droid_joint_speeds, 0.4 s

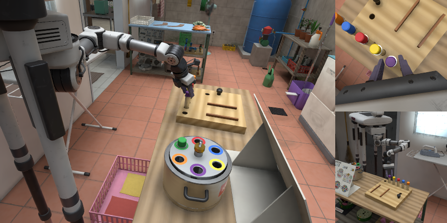R joints -42 94 92 118 113 73 -64, 758 -152 124, 46 -13 -88, -27 -96 0, 40. Torso joints 637. Base. Camera -50 -595 570, 70 48 -52, 60 -80 7

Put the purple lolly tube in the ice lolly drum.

[0.00, 0.00, 0.00, 0.00, 0.00, 0.00, 0.00, 0.86, 0.000, 0.000, 0.000, 0.000]
